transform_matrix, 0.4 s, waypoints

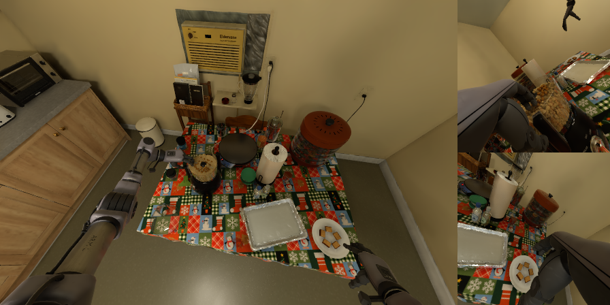R 360 -386 326, 0 0 -100, 100 0 0, 96, tips 15 -12 123, 26 105 124, 5 106 125, -16 106 122, -40 102 103. L 559 404 235, 18 -32 -93, -44 82 -37, 57, tips 15 -11 124, 24 -83 125, 5 -83 125, -11 -40 66, -27 -38 59. Base. Head 20 55. Camera 228 25 995, 54 20 -82, 34 -94 0
right matrix: 0.000 1.000 0.000 0.360 1.000 0.000 0.000 -0.386 0.000 0.000 -1.000 0.326; gripper: 0.096; thumb: 0.015 -0.012 0.123; index: 0.026 0.105 0.124; middle: 0.005 0.106 0.125; ring: -0.016 0.106 0.122; little: -0.040 0.102 0.103
left matrix: -0.879 -0.441 0.182 0.559 -0.477 0.818 -0.323 0.404 -0.007 -0.370 -0.929 0.235; gripper: 0.057; thumb: 0.015 -0.011 0.124; index: 0.024 -0.083 0.125; middle: 0.005 -0.083 0.125; ring: -0.011 -0.040 0.066; little: -0.027 -0.038 0.059
base: 0.000 0.000 0.000
head: 0.349 0.960

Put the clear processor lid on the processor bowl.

right matrix: -0.001 1.000 0.000 0.360 1.000 0.001 0.000 -0.386 0.000 0.000 -1.000 0.326
left matrix: -0.897 -0.409 0.169 0.535 -0.443 0.841 -0.310 0.423 -0.015 -0.353 -0.936 0.275; gripper: 0.075; thumb: 0.015 0.000 0.124; index: 0.025 -0.093 0.125; middle: 0.005 -0.094 0.125; little: -0.027 -0.037 0.059
head: 0.348 0.961
